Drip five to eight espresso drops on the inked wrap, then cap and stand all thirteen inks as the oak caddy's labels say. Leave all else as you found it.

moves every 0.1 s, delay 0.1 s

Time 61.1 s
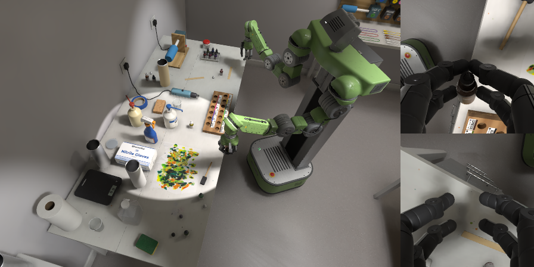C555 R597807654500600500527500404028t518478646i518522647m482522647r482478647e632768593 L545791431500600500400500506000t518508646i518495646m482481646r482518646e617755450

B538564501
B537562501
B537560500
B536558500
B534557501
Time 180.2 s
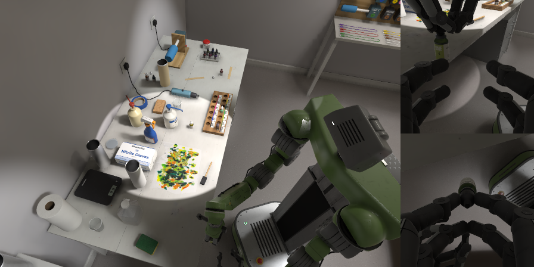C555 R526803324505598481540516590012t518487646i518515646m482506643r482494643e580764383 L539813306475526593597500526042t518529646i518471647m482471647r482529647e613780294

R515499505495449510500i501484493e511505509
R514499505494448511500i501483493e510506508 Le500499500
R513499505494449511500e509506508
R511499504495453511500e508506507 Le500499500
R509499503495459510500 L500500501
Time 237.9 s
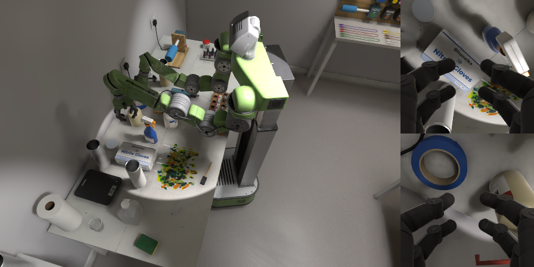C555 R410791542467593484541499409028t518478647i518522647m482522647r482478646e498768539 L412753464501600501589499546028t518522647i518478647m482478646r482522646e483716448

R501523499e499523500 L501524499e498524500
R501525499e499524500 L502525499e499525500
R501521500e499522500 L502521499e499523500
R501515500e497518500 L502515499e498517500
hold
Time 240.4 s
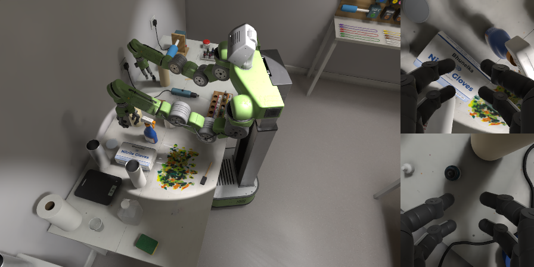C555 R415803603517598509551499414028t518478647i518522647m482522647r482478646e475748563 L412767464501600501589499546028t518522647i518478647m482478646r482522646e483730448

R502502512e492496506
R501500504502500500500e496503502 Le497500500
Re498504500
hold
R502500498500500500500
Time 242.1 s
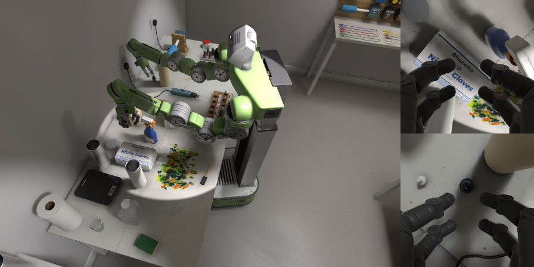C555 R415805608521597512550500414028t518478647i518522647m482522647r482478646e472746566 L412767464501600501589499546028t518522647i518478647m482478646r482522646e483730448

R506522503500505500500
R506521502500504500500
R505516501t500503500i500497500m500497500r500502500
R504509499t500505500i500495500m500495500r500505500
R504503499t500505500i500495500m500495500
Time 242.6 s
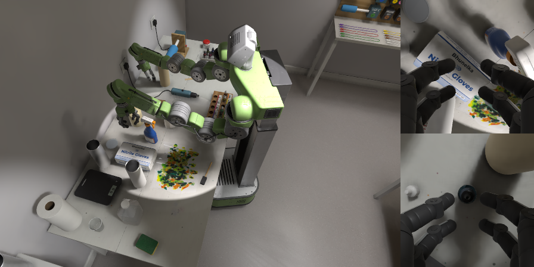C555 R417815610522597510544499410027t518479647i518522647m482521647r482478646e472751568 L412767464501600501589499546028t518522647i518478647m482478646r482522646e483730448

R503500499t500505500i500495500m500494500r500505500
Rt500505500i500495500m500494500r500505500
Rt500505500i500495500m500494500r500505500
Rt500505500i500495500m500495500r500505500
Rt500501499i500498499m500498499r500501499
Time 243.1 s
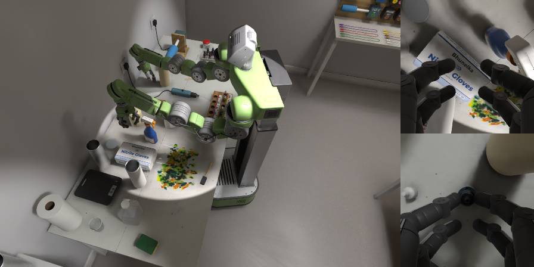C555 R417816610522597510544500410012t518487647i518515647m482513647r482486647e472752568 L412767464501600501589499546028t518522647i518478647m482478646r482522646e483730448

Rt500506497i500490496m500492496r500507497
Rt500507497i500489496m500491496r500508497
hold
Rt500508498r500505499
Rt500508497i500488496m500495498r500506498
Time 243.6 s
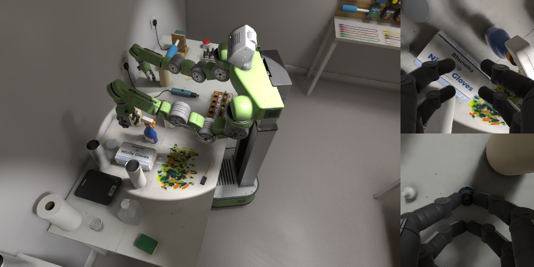C555 R417816610522597510544499410009t518488646i518513647m482505644r482492645e472752568 L412767464501600501589499546028t518522647i518478647m482478646r482522646e483730448

Rt500509496i500487495m500493497r500507497
R503500498t500510496i500485494m500492497r500508497
Rt500511496i500484493m500490496r500509496
Rt500511495i500483492m500489495r500510495
Rt500512494i500481491m500488494r500512494
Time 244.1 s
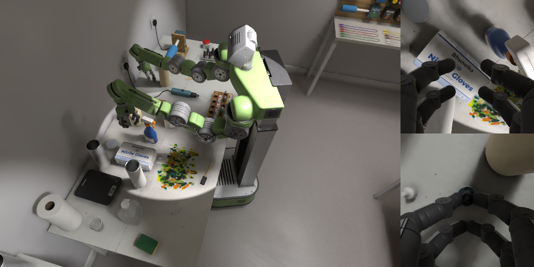C555 R417816610522597510544500410008t518489647i518513647m482505644r482493645e473752568 L412767464501600501589499546028t518522647i518478647m482478646r482522646e483730448

Rt500513494i500481492m500487494r500513494
R502498499t500512495i500483493m500489495r500511495e500498499 L501498499e498499500
R502493499e500493499 L501492499e498493500
R501485499t500511495e500487499 L502484499e498486500
R502477499t500510496i500486495m500493497r500508497e499483499 L503479499e498481500
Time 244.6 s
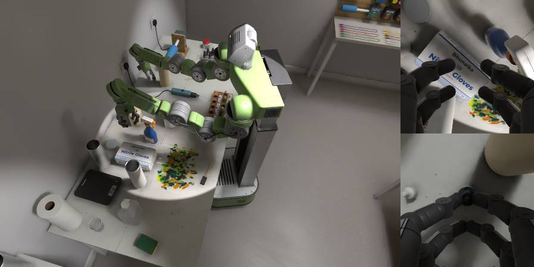C555 R417815610522597510544499410007t518489647i518512646m482504644r482493645e473751568 L412765464501600501589499546028t518522647i518478647m482478646r482522646e483729448

R502477498t500508497i500489496m500495498r500505498e499482500 L503479499e498480500
R502481498t500506498i500491497m500497499r500503499e499482500 L502481499e497483501
R502483498t500505498i500492497m500499499r500502499e499483500 L501484499e497485501
R502484499i500493498e500483500 L501485499e498486500
R502484499r500501500e500483500 L502485499e498486500
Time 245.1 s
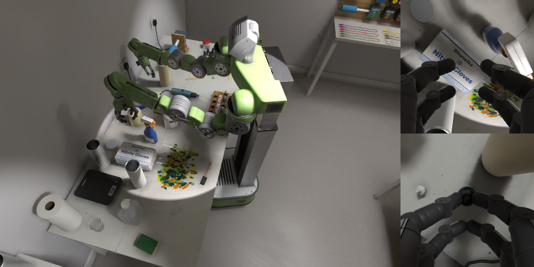C555 R417804610522597510544500410009t518488647i518513647m482506645r482492645e473743568 L412755464501600501589499546028t518522647i518478647m482478646r482522646e483719448

R503483499m500499500e499483500 L502483499e498485500
R503481498e499483500 L502483499e498484500
R503482498r500502499e499483500 L502484499e498485500
R502483498t500505498e499482500 L502484499e498485500
R502483499r500501499e499482500 L502483499e498485500
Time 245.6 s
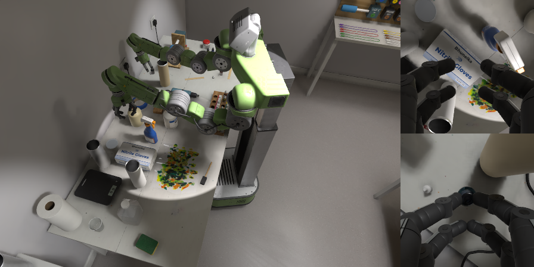C555 R417796610522597510544500410009t518488647i518513647m482506645r482492645e473734568 L412747464501600501589499546028t518522647i518478647m482478646r482522646e483711448

R502483499e499483500 L502483499e498485500
R502484499e500484499 L502484499e498485500
R502486498e500485499 L502487499e498488500
Re500488500 Le498494500
hold
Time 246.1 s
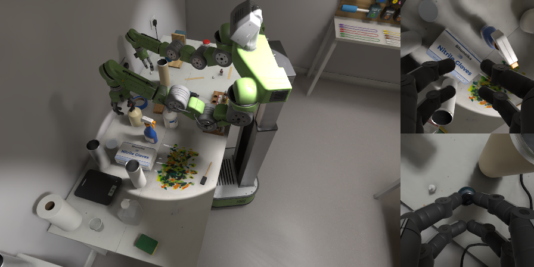C555 R417789610522597510544500410009t518488647i518513647m482506645r482492645e473726568 L412739464501600501589499546028t518522647i518478647m482478646r482522646e483703448

hold
hold
hold
R503492499
R504484499
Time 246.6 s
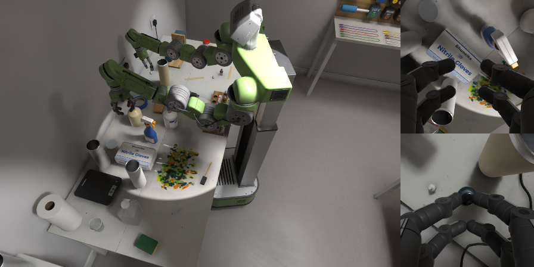C555 R417789610522597510544499410009t518488647i518513647m482506645r482492645e473725568 L412739464501600501589499546028t518522647i518478647m482478646r482522646e483702448

R506473501
R509465505
R516462513
R524462521m500498499r500502499e511487510
R531465527500500500500t500506498i500491497m500497499r500503499
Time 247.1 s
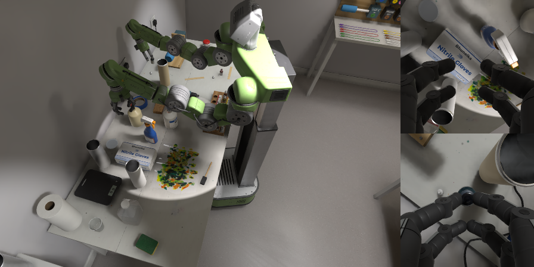C555 R421774614522597511544500410009t518488647i518513647m482506645r482492645e475719569 L412739464501600501589499546028t518522647i518478647m482478646r482522646e483702448

R534467532t500507497i500490496m500496498r500504498
R535469532t500508497i500489496m500495498r500505498e515486516
R535472530500501499500t500507497i500491496m500497498r500504498e513491516
R536482521500503500500t500506497i500492497m500498499r500503499
R537494511500506500500t500507498i500491497m500497499r500504499
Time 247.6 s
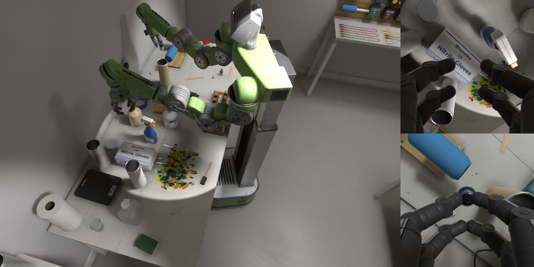C555 R438758630521597510544500410009t518488647i518513647m482505645r482492645e484713576 L412739464501600501589499546028t518522647i518478647m482478646r482522646e483702448

R539510498500510500500r500503499 L502499498
R540523488500513500500t500509497i500488496m500494498r500506498
R541531482500514500500i500488495
R541533480500515500500t500507497i500489496m500495498r500505498
R541534480499515500500t500506497i500491497m500498499r500503499
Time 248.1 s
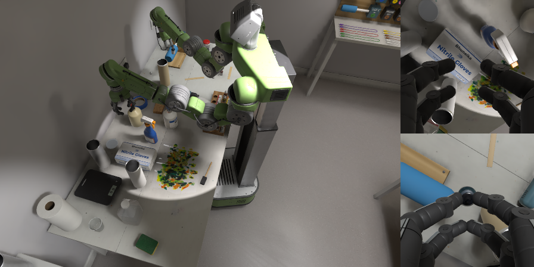C555 R458767627521597507525501403008t518489647i518513647m482505645r482493645e499723573 L412739464501600501589499546028t518522647i518478647m482478646r482522646e483702448

R541534480499515499500t500505498i500493498m500499500r500501500e529526481
R541534480499515499500t500504498i500494498m500501500r500499500e529523480
R541534480499515499500
R541534480499515499500i500494498
R541534480500515499500t500505498i500493497m500498499r500502499
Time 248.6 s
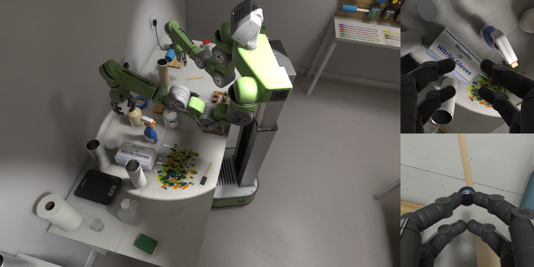C555 R479785617522598500499500400009t518488647i518513647m482506645r482491645e515738562 L412739464501600501589499546028t518522647i518478647m482478646r482522646e483702448

R542535480500515499500t500507497i500490496m500495498r500505498
R542534480499514499500
R537530482499513499500i500491497m500497499r500504499
R531525485499511498500t500506497i500492497m500498499r500502499
R522517490500508499500t500505498i500494498m500499500r500501500
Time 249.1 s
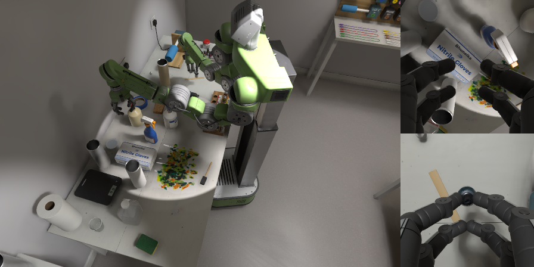C555 R500802608522597494473500404009t518488647i518513647m482505645r482492645e529752550 L412739464501600501589499546028t518522647i518478647m482478646r482522646e483702448

R513509494500504499500
R505503497
R502500499
hold
hold
hold
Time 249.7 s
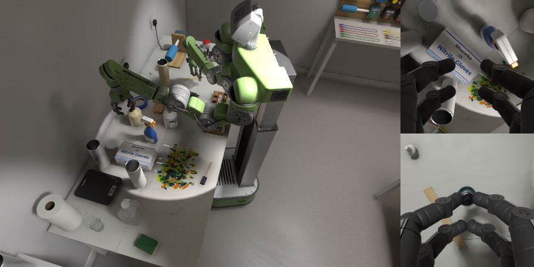C555 R504806606523597492468500405009t518488647i518513647m482506645r482492645e533755547 L412739464501600501589499546028t518522647i518478647m482478646r482522646e483702448

hold
R500499499
R499499500
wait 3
R502504499499501501500
R502510498
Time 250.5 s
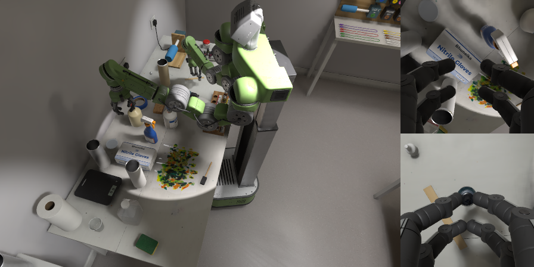C555 R504806606523597492468500405009t518488647i518513647m482506645r482492645e532755547 L412739464501600501589499546028t518522647i518478647m482478646r482522646e483702448

R501516498498500501500
R501519498498500501500e500506501
R501517499e500504501
R501513499
R501507498500500501500
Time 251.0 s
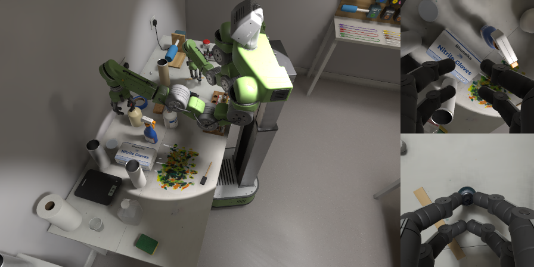C555 R504814605522597489468497405009t518488647i518513647m482506645r482492645e533758547 L412739464501600501589499546028t518522647i518478647m482478646r482522646e483702448

R501502499
hold
R501500499
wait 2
Rt500502499i500497499m500499500r500501500
Rt500499500i500499500m500499500r500501500
Ri500501500m500501500r500499500
Rt500499500i500502500m500502500r500498500
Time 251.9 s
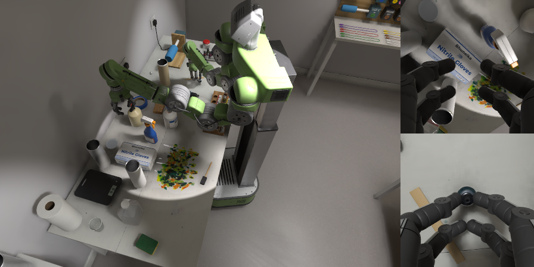C555 R504816605521597489468496405011t518487647i518514647m482506646r482491646e533760547 L412739464501600501589499546028t518522647i518478647m482478646r482522646e483702448

R501500499500500500500t500498500i500503500m500503500r500497500
Rt500497500i500503500m500504500r500496500
Rt500491500i500508500m500512501r500491501
Rt500489500i500506500m500512501r500490501
Rt500494500m500510501
Rr500495500
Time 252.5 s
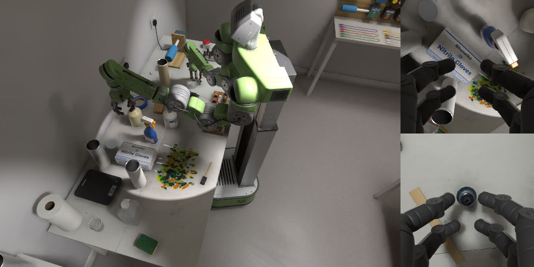C555 R504816605521597489468496405028t518477647i518521647m482518646r482482647e533760547 L412739464501600501589499546028t518522647i518478647m482478646r482522646e483702448

Rt500502500i500500499m500503500
hold
R501497500
R500494500
R497487501501501500500
R493480503502502500500
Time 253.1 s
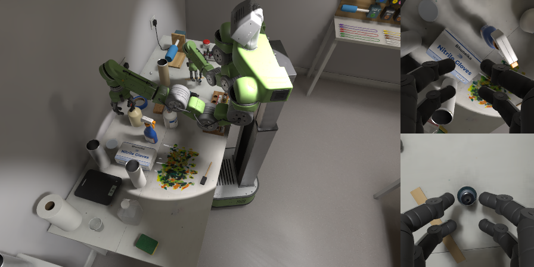C555 R504815605521597489468496405027t518478647i518521646m482522647r482478646e533759547 L412739464501600501589499546028t518522647i518478647m482478646r482522646e483702448

R486472507505505500500
R478467512509508501500
R470463516512512502500
R465462517514514503500
R463461518516515503500
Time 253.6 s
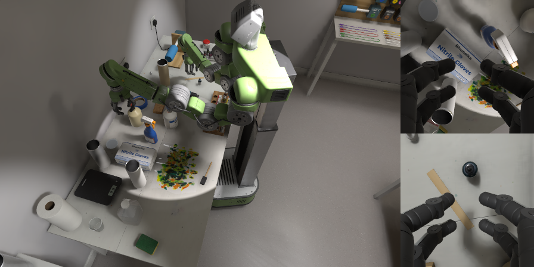C555 R494801611519598498457507410027t518478647i518521646m482522647r482478646e528754551 L412739464501600501589499546028t518522647i518478647m482478646r482522646e483702448

R463461519516516504500e478487512
R464460519516516506500e478486512
R464460518516515507500e477485510
R464462517516515507500e476488511
R463462516515515508500e475488510
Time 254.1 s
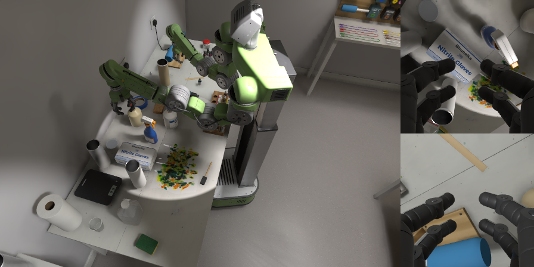C555 R474781621515597521433525431027t518478647i518521646m482522647r482478646e517747557 L412739464501600501589499546028t518522647i518478647m482478646r482522646e483702448

R462470513515515509500
R459481509515514510500
R456496503515514511500
R453507498515514512500
R452515494515513512500
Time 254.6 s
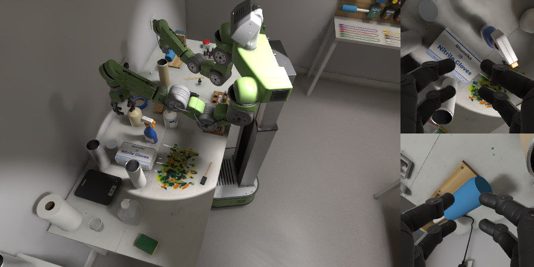C555 R452769628509590543413528459027t518478647i518521646m482522647r482478646e503746560 L412739464501600501589499546028t518522647i518478647m482478646r482522646e483702448

R452518493514513513500
R452520493514512514500
R452520493514511514500
R456523493513510514500
R463526493510508513500
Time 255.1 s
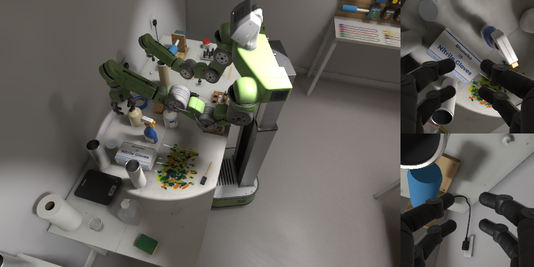C555 R426777627503578563402514488027t518478647i518522646m482522647r482478646e491753556 L412739464501600501589499546028t518522647i518478647m482478646r482522646e483702448

R473531495507505510500
R485533497505503506500
R495529498
R501521498
R503511499
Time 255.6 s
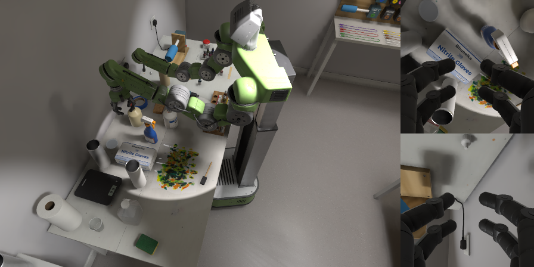C555 R413792625500570572400501499027t518478647i518522646m482522647r482478646e485756553 L412739464501600501589499546028t518522647i518478647m482478646r482522646e483702448

R503504499
R502500499
hold
hold
R501501499 L502501499
R502507499e499505500 L502507499e498508500
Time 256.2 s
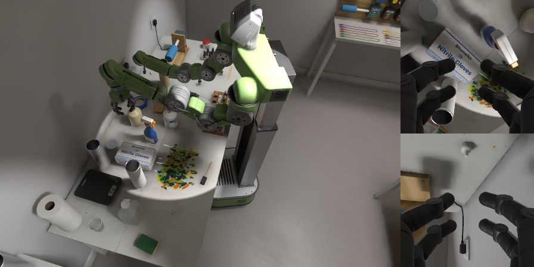C555 R413795625499570572400501498027t518478647i518522646m482522647r482478646e486757553 L412739464501600501589499546028t518522647i518478647m482478646r482522646e483702448

R502515499e499512500 L502516499e498517500
R501523499e499517500 L502524499e498524500
R500521500e498518501 L501522499e498522500
R501519499e499519500 L501520499e498520500
R502517499500500501500e499519500 L502518499e498520500
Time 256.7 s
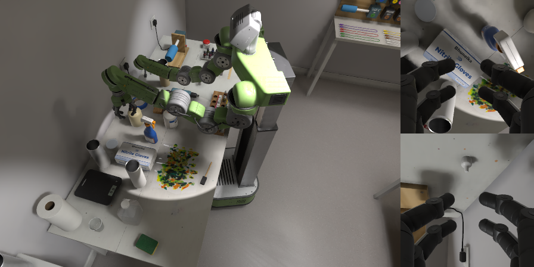C555 R413804625499570572400501498027t518478647i518522646m482522647r482478646e486763553 L412748464501600501589499546028t518522647i518478647m482478646r482522646e483711448

R502518499e499518500 L503518499e498520500
R501515500e498517501 L502516499e498518500
R501514499e498517501 L502515499e498517500
R501510499e498515500 L502511499e498513500
hold
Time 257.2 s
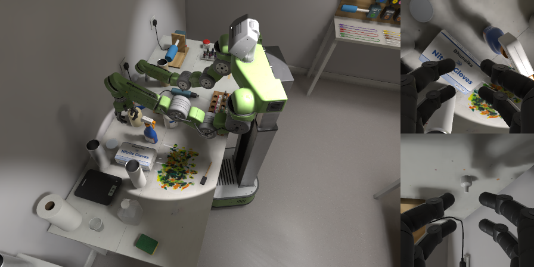C555 R413813625499570572400500498027t518478647i518522646m482522647r482478646e486774553 L412758464501600501589499546028t518522647i518478647m482478646r482522646e483721448

hold
R502498499 L502499499
hold
hold
R501502503
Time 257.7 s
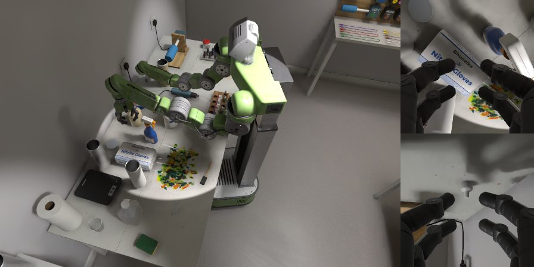C555 R413814625499570572400500498027t518478647i518522646m482522647r482478646e486776553 L412759464501600501589499546028t518522647i518478647m482478646r482522646e483722448

R501506507
R501511511
R501514513
R501513514
R502511512
